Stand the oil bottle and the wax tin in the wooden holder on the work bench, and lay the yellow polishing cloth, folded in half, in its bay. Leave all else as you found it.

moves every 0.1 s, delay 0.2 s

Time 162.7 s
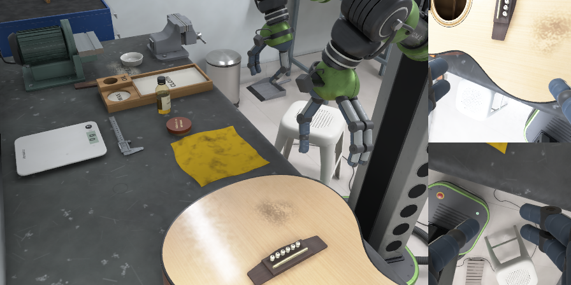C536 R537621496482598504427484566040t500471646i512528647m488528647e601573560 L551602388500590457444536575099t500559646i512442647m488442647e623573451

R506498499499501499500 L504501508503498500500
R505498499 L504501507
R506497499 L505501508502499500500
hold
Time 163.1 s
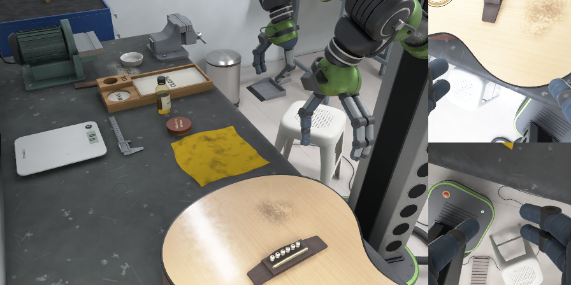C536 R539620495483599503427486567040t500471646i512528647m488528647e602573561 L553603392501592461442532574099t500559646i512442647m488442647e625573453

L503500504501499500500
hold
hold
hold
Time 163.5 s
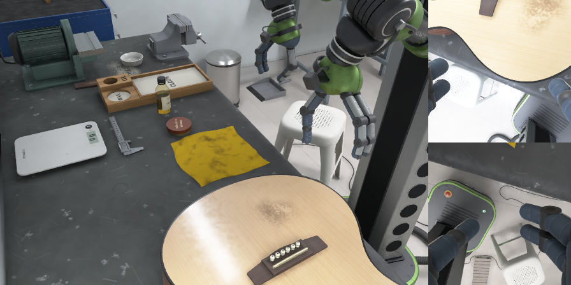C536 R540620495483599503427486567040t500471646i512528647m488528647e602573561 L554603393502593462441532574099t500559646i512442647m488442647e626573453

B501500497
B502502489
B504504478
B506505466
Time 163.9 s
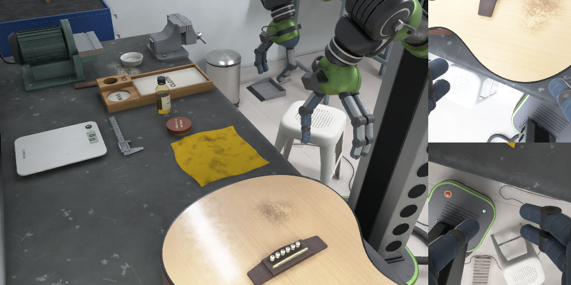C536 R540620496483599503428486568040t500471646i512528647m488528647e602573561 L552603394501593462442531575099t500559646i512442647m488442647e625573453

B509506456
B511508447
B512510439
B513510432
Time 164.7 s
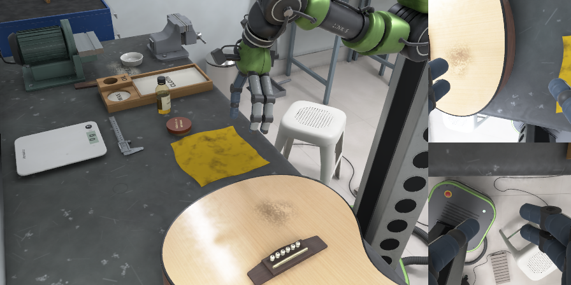C536 R532620518485599508455486588040t500471646i512528647m488528647e613573559 L510603417489593464470532590099t500559646i512442647m488442647e599573449

B516511421
B515510424
B514510429
B512510435
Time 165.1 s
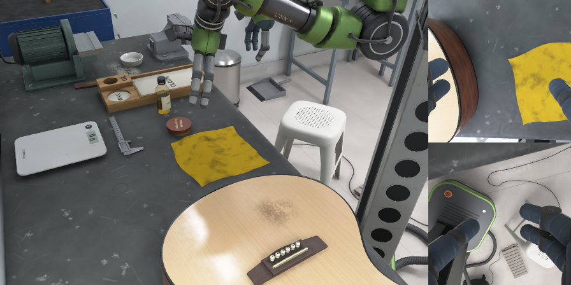C536 R531620535488599512477486596040t500471646i512528647m488528647e620573555 L486603442481593468492532595099t500559646i512442647m488442647e580573452

B511509443
B510507451
B508506461
B505504471
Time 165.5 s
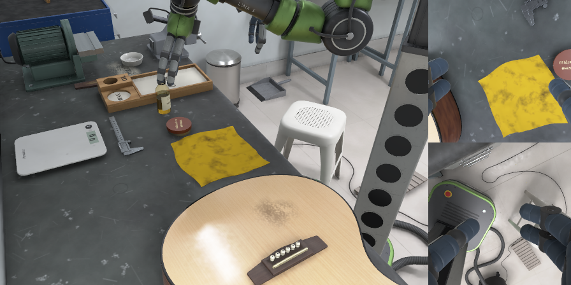C536 R534620547490599514494486599040t500471646i512528647m488528647e624573551 L473603463475593471509532594099t500559646i512442647m488442647e567573457

B503503482
hold
hold
hold
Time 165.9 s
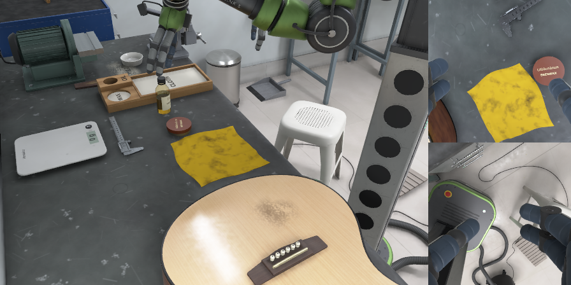C536 R535620551491599514500486599040t500471646i512528647m488528647e625573550 L469603471474593473514532594099t500559646i512442647m488442647e563573459

hold
hold
hold
R501502500 L501502500
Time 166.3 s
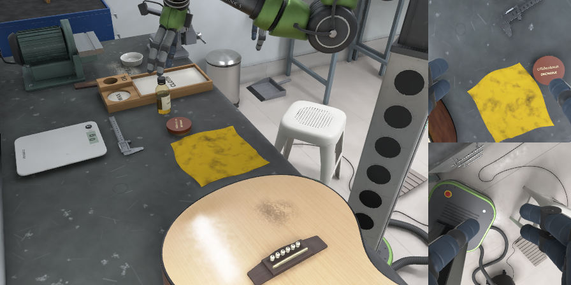C536 R535620551491599514500486599040t500471646i512528647m488528647e625573550 L469603471474593473514532594099t500559646i512442647m488442647e563573459

R501508500e500508500 L502508499e500508500
R502517499e500517500 L502516499e500517500
R502525499e500524500 L502525499e500524500
R501530500e501526500 L501529500e501526500
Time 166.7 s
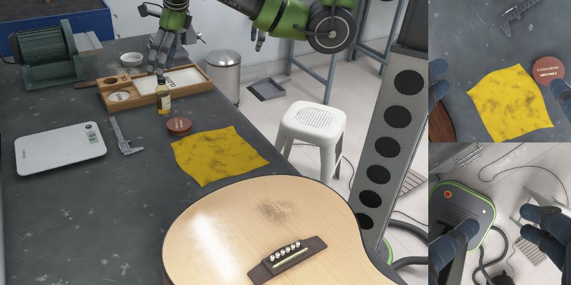C536 R535622551491599514500486599040t500471646i512528647m488528647e625575550 L469606471474593473514532594099t500559646i512442647m488442647e563575459

R501530500e500526500 L501530500e501526500
R501527500e500526500 L501528500e501526500
R501524500e500526500 L501525500e500526500
R501524500e500526500 L501524500e500526500
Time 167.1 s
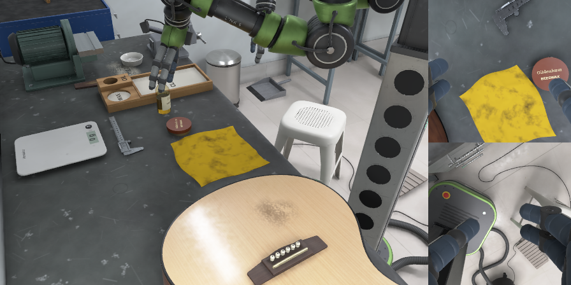C536 R535633551491599514500486599040t500471646i512528647m488528647e625584550 L469616471474593473514532594099t500559646i512442647m488442647e563584459

R501524500e500526500 L501523500e499526500
R501519499e499526500 L501519500e498526500
R501511499e499518500 L501511500e498518500
hold
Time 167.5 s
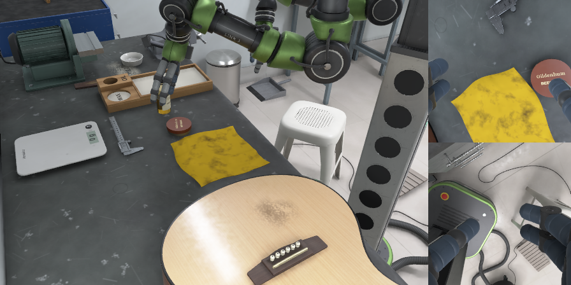C536 R535642551491599514500486599040t500471646i512528647m488528647e625593550 L469625471474593473514532594099t500559646i512442647m488442647e563593459

hold
hold
hold
L505507504502498497500
L509516509505495494500
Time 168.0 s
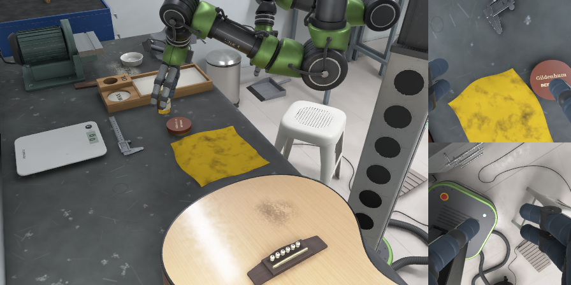C536 R535642550491599514500486599040t500471646i512528647m488528647e625595550 L469625471474593473514532594099t500559646i512442647m488442647e563595459

L512529517510492490500
L513537523514490487500
L511540525517489486500
L508537523518490488500
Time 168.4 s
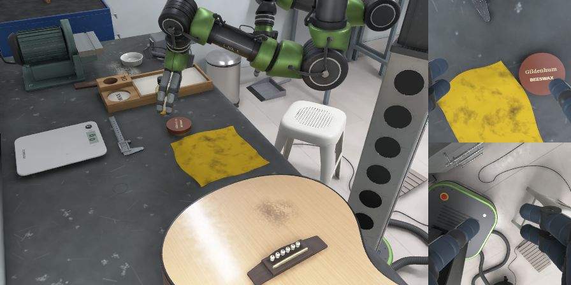C536 R535642551491599514500486599040t500471646i512528647m488528647e625595550 L473634476485597480509521597099t500559646i512442647m488442647e563595459

L505528518515492491500
L504518512511494494500
L502509507
hold
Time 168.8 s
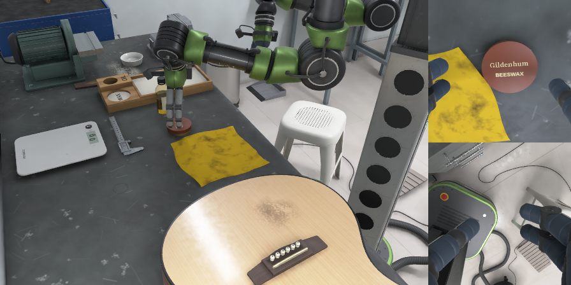C536 R535642551491599514500486599040t500471646i512528647m488528647e625595550 L475645483499600497500503600099t500559646i512442647m488442647e561596459

L501501501501500500500
hold
hold
hold
hold
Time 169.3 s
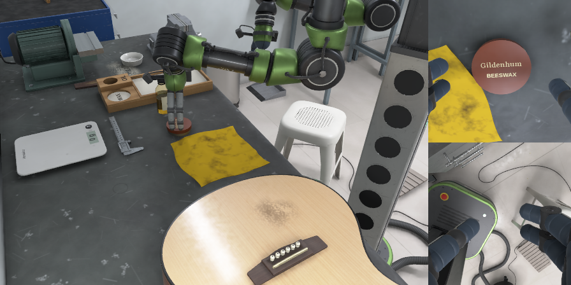C536 R535642551491599514500486599040t500471646i512528647m488528647e625595550 L475646484500600500499500600099t500559646i512442647m488442647e561596459

L502499499
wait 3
L502510503t500496500i500504500m500504500
L502520505
L502525505t500495500i500504500m500504500
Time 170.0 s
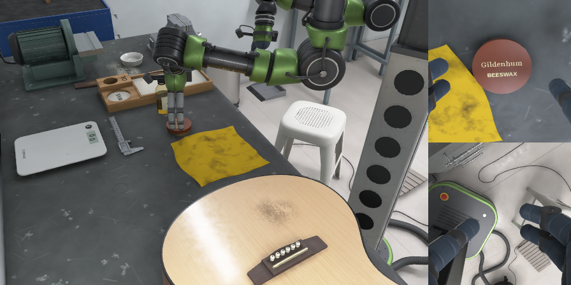C536 R535642551491599514500486599040t500471646i512528647m488528647e625595550 L475646484500600500499500600099t500559646i512442647m488442647e561596459

L501521502t500495500i500505500m500505500
L501513501t500495500
Lt500480499i500515500m500515500
L501501500t500495500i500504500m500504500
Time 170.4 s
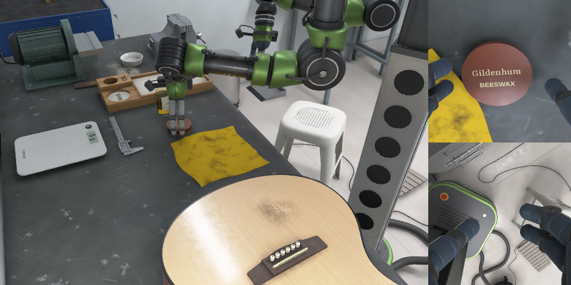C536 R535642551491599514500486599040t500471646i512528647m488528647e625595550 L476654486500600500499500600089t500553646i512448647m488448647e561596459

Lt500503500i500499500m500499500
Lt500510500i500494500m500494500
hold
Lt500495500i500504500m500504500
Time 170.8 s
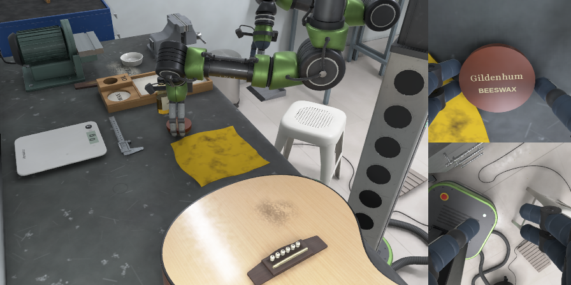C536 R535642551491599514500486599040t500471646i512528647m488528647e625595550 L476655486500600500499500600078t500548646i512452647m488453647e561596459

Lt500488500i500511500m500511500
hold
Lt500498500i500502500m500502500
Lt500495499i500504499m500503499
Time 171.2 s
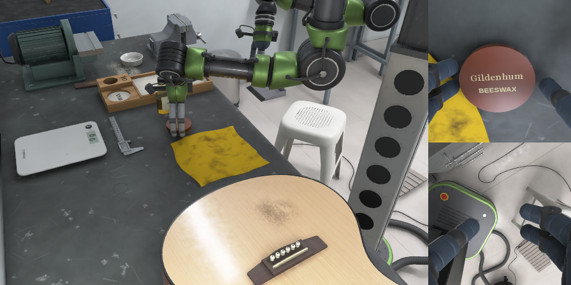C536 R535642551491599514500486599040t500471646i512528647m488528647e625595550 L476655486500600500499500600071t500544646i512456647m488456647e561596459

Lt500488498i500509499m500508499
L501498500t500484498i500512499m500512499
L500491500
L499482499500502501500t500482497i500516498m500515498
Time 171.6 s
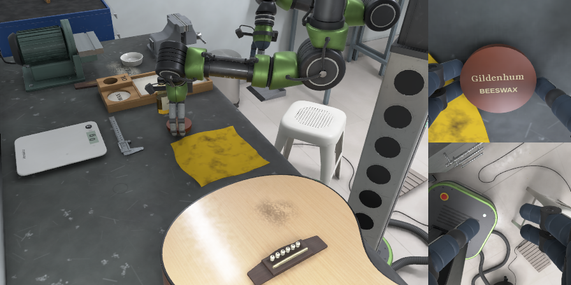C536 R535642551491599514500486599040t500471646i512528647m488528647e625595550 L476655486500600500499500600067t500541645i512457647m488457646e561596459

L491469498500505501500
L481459496500508500500
L467457496500510500500
L455461498500511500500
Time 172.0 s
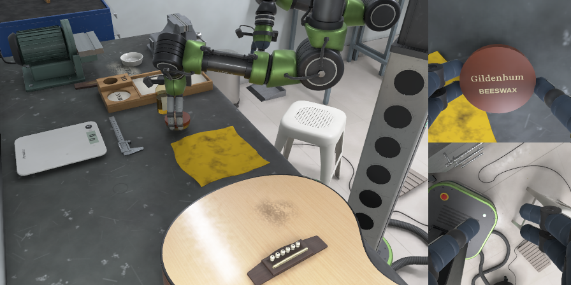C536 R535642551491599514500486599040t500471646i512528647m488528647e625595550 L473646485499600500504500600066t500541645i512458646m488458646e558596460

L447470502500511500500
L443477508500512500500
L443485516500512500500
L445491525500512500500
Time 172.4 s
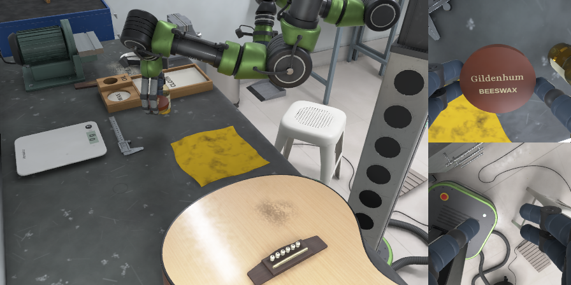C536 R535642551491599514500486599040t500471646i512528647m488528647e625595550 L455635486500600500518500598066t500541645i512458646m488458646e537594461

L449497534500511500500
L454502541500512500500
L461506548500512501500
L468510552500512501500
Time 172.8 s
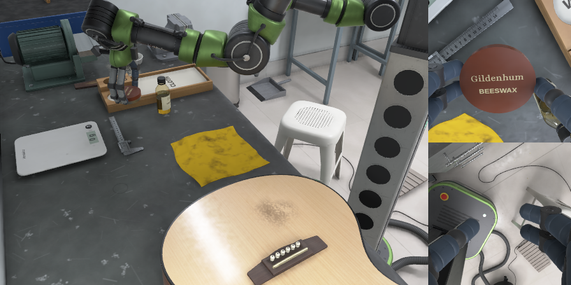C536 R535642550491599514500486599040t500471646i512528647m488528647e625595550 L436634496501600500532500595066t500541645i512458646m488458646e516586466

L477513553500511501500
L484516550500510501500
L491516539500508501500
L496514526500506501500
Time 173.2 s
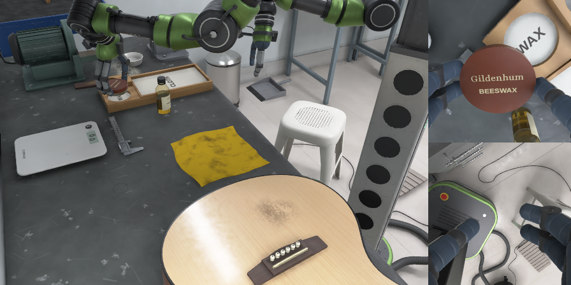C536 R535642551491599514500486599040t500471646i512528647m488528647e626595550 L426638514500600500544500590066t500541645i512458646m488458646e502576475

L500509513
hold
hold
hold
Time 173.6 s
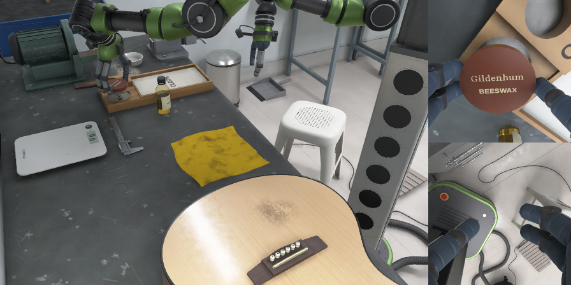C536 R535642551491599514500486599040t500471646i512528647m488528647e626595550 L425643521500600499549501587066t500541645i512458646m488458646e498573479

hold
L501504502
L502509503500500501500
L502513503
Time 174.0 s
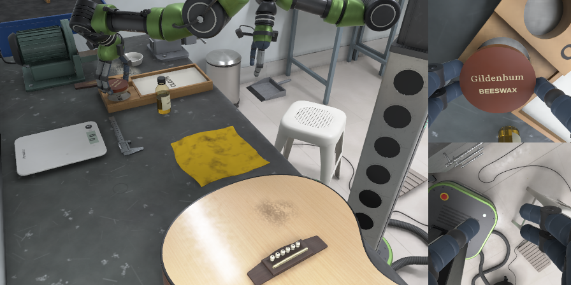C536 R535642550491599514500486599040t500471646i512528647m488528647e626595550 L425643521500600500549501587066t500541645i512458646m488458646e498573479

L502513502
L502512501
L501509500
hold
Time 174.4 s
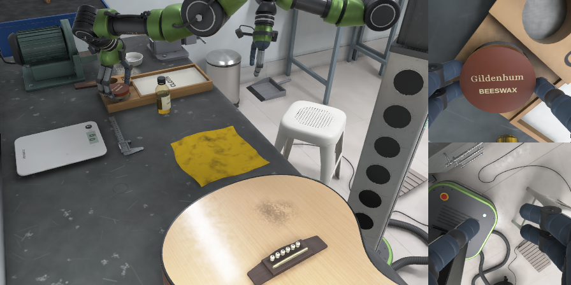C536 R535642551491599514500486599040t500471646i512528647m488528647e626595550 L425648522499600499549501587066t500541645i512458646m488458646e497572480

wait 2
Lt500487499i500511499m500512499
Lt500496500i500504500m500504500
Lt500501500i500499500m500499500
Lt500502500i500498500m500498500
Lt500503500i500497500m500497500
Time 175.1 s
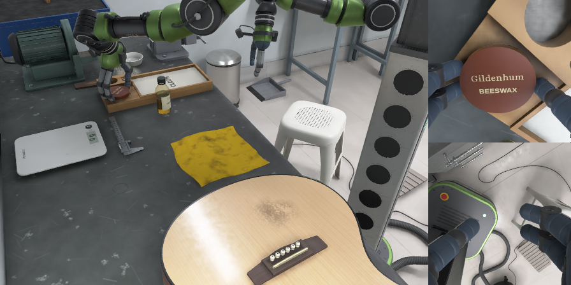C536 R535642550491599514500486599040t500471646i512528647m488528647e626595550 L425649522499600500549501587068t500542645i512457647m488457647e497571480

Lt500504500i500496500m500496500
Lt500507500i500494500m500494500
Lt500505500i500497500m500497500
hold
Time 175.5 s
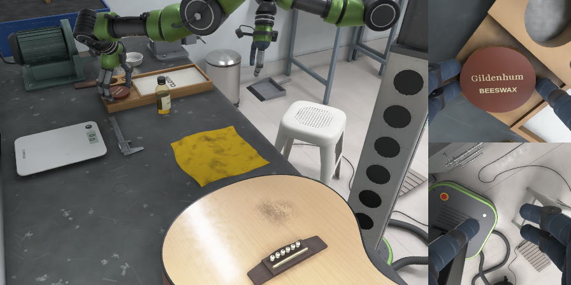C536 R535642550491599514500486599040t500471646i512528647m488528647e626595550 L425649522499600500549501587076t500547645i512453647m488453647e497571480

hold
L501498500
L502492500
L502483500500499500500
L508471498500494500500
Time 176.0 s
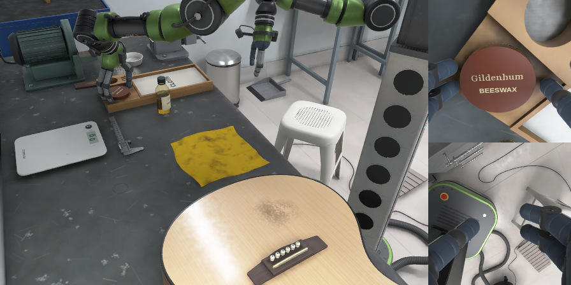C536 R535642550491599514500486599040t500471646i512528647m488528647e626595550 L425649522499600500549501587081t500549645i512451647m488452647e497572480

L515462495500488500500
L525459491500483500500
L532461489500480500500
L538464487500478499500
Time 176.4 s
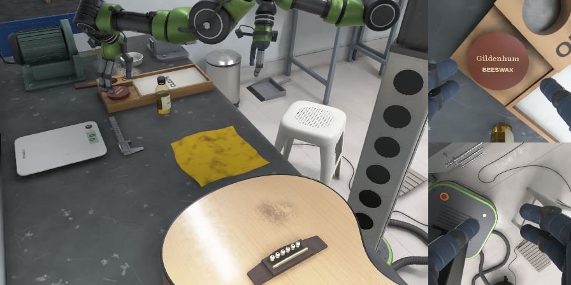C536 R535642551491599514500486599040t500471646i512528647m488528647e626595550 L429637521499600499539501592081t500549645i512451647m488452647e505578477

L542468486501477499500
L544473485501477499500
L546478484500478499500
L547483483500478499500
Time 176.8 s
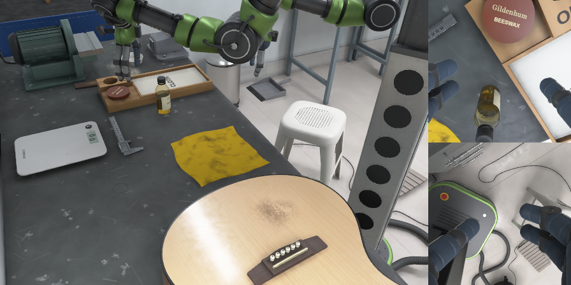C536 R535642550491599514500486599040t500471646i512528647m488528647e626595550 L444625515499600500510500600081t500549645i512451647m488452647e521588472

L546489484500479499500
L539497487500483500500
L528502491500487500500
L516504494
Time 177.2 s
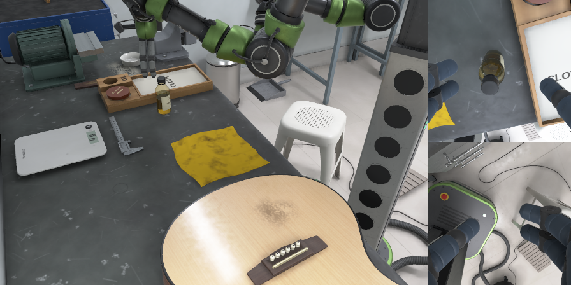C536 R535642550491599514500486599040t500471646i512528647m488528647e625595550 L458622510500600500488500599081t500549645i512451647m488452647e538593466

hold
hold
hold
L501499500
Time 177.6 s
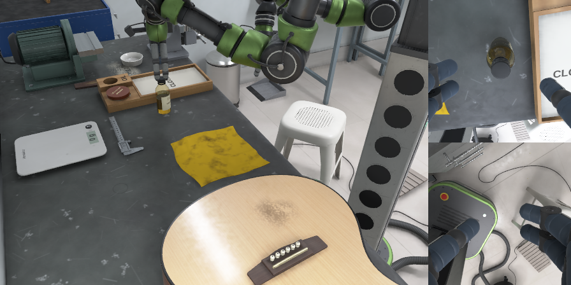C536 R535642551491599514500486599040t500471646i512528647m488528647e625595550 L462623509500600500482500598081t500549645i512451647m488452647e542594465

L502500500t500495500i500504500m500504500
L502508502t500488500i500512500m500512500
L502518504i500512500m500512500
L502528504t500497500i500502500m500502500
L502532502t500491499i500506499m500506499
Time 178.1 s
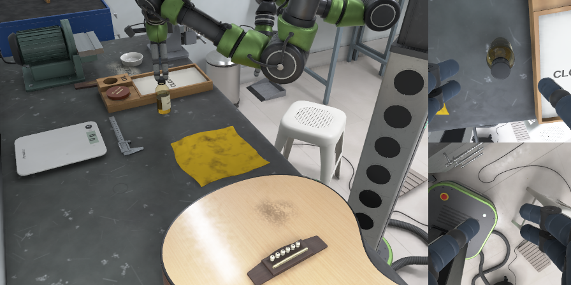C536 R535642551491599514500486599040t500471646i512528647m488528647e625595550 L462624509500600500482500598068t500543645i512457647m488458647e543595465

L501535500t500498500i500502500m500501500
L501534500t500491499i500507499m500507499
L501528499t500501501i500501501m500501501
L502521500
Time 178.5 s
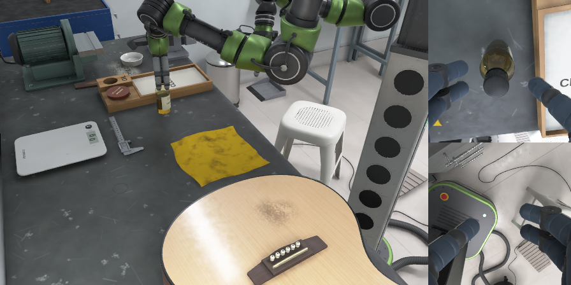C536 R535642551491599514500486599040t500471646i512528647m488528647e625595550 L462636510500600500482500598056t500536645i512463646m488463646e545595464

L501511500
Lt500502500
L501500500
hold
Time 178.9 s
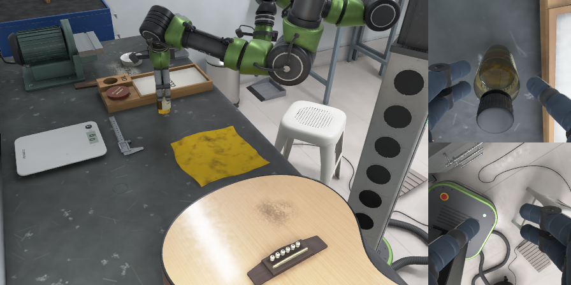C536 R535642551491599514500486599040t500471646i512528647m488528647e625595550 L462643510500600500482500598056t500536646i512464647m488464647e546595463

hold
Lt500491500i500509500m500509500
Lt500488500i500512500m500513500
Lt500488500i500513499m500513499
Lt500498499i500503499m500502499
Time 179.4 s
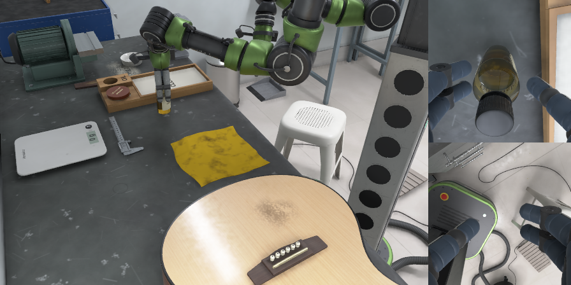C536 R535642551491599514500486599040t500471646i512528647m488528647e625595550 L462643510500600500482500598045t500531646i512469647m488469647e546595463

Lt500493498i500506498m500505498
Lt500487496i500510497m500509497
Lt500483495i500513497m500513497
Li500513497
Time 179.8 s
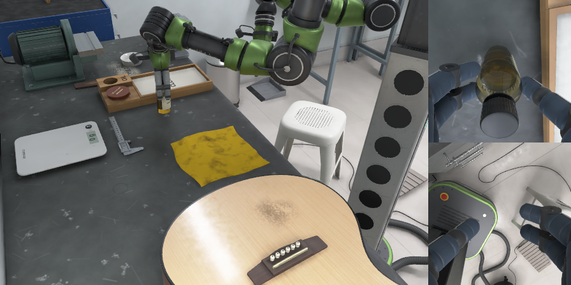C536 R535642551491599514500486599040t500471646i512528647m488528647e625595550 L462643510500600500482500598033t500525645i512474646m488475646e546595463

L500495500i500514497m500512497
L499488501500499500500
L491478505500498500500
L480470512500497500500
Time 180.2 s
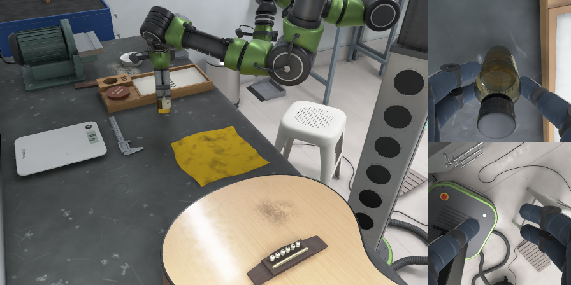C536 R535642551491599514500486599040t500471646i512528647m488528647e625595550 L462642510500600500482500598032t500525645i512475647m488476646e546595464

L468467520500496500500
L458469526500495500500
L452474529500495500500
L450479531500494500500
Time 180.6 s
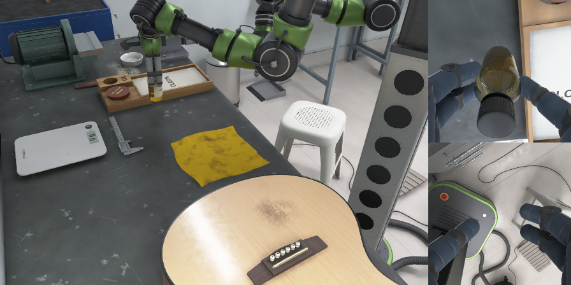C536 R535642551491599514500486599040t500471646i512528647m488528647e625595550 L452632516500600500477500597032t500525645i512475647m488476646e535593468

L449484532501494500500
L448488532501494501500
L448494531500495501500
L451500530500495501500
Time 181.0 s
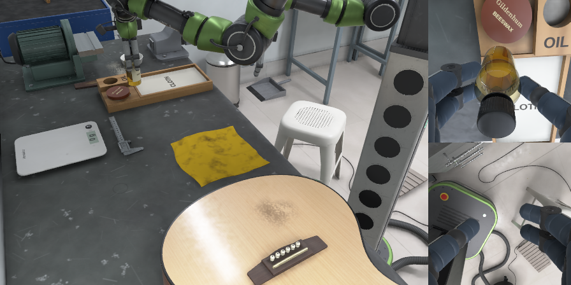C536 R535642551491599514500486599040t500471646i512528647m488528647e625595550 L434626527501600500471500596032t500525645i512475647m488476646e517585477

L459505526500496501500
L471507519501497501500
L483506511501498501500
L493504504
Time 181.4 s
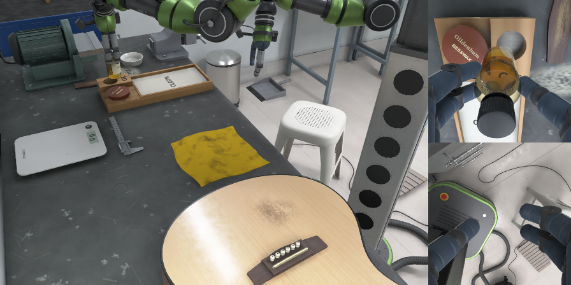C536 R535642551491599514500486599040t500471646i512528647m488528647e626595550 L418627537501600500466501594032t500525645i512475647m488476646e503575484

hold
hold
hold
hold
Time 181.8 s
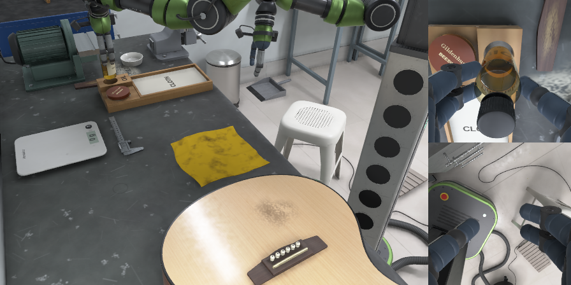C536 R535642550491599514500486599040t500471646i512528647m488528647e626595550 L416629538500600500465500594032t500525645i512475647m488476646e501573485

L501506500498500500500
L501512501
L501517501498500501500
L501518500
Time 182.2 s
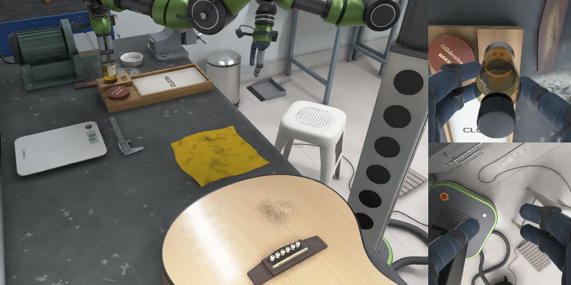C536 R535642551491599514500486599040t500471646i512528647m488528647e626595550 L416631538500600499465501594032t500525645i512475647m488476646e501573486

L501516500
L502512500
L502507500500500500500
hold
